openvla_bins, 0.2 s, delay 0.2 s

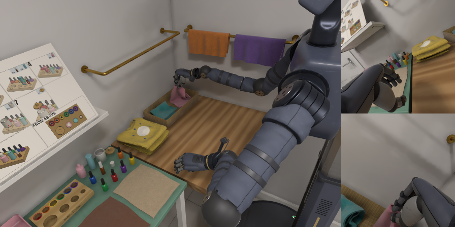R 25 -186 1465, -45 57 69, -72 -69 11, 1, tips 10 16 124, 18 28 115, 5 37 119, -12 47 122, -27 49 109. L 61 232 1017, -29 59 75, 91 41 3, 32, tips 15 -24 124, 21 -70 126, 4 -70 125, -13 -71 122, -28 -73 109. Base. Camera 858, -8 -81 -58

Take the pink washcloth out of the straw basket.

127 115 115 123 127 132 2 128 128 128 128 128 128 128 128 128 128 128 128 128 128 128 128 128 128 128 128 128 84 128 128 128 128 128 128 128 128 128 128 128 128 128 128 128 128 128 128
